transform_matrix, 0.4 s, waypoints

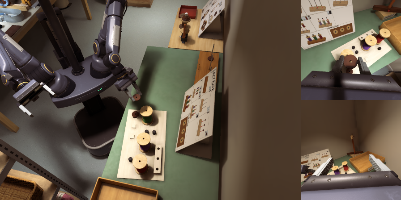R 432 -220 399, 94 32 -7, 32 -94 -9, 110. L 501 179 227, 61 16 -77, 26 -96 0, 42. Camera 1125 -69 1089, -52 28 -81, 54 84 -6
right matrix: 0.096 0.318 0.943 0.432 -0.061 -0.944 0.324 -0.220 0.994 -0.088 -0.071 0.399; gripper: 0.110
left matrix: 0.746 0.265 0.611 0.501 0.208 -0.964 0.165 0.179 0.632 0.004 -0.775 0.227; gripper: 0.042

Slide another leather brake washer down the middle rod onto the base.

right matrix: 0.096 0.317 0.944 0.431 -0.059 -0.945 0.323 -0.220 0.994 -0.087 -0.072 0.400
left matrix: 0.700 0.432 0.568 0.459 0.336 -0.902 0.272 0.319 0.630 0.001 -0.777 0.249; gripper: 0.033
